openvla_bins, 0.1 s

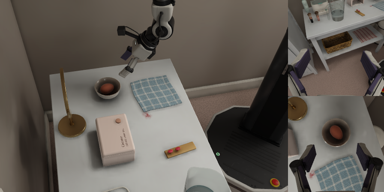R -74 -107 1111, -61 52 59, 1 -75 67, 80. L 696 237 748, -95 16 26, 10 -65 76, 96. Camera 912, 5 -66 -75

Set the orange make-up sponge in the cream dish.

done
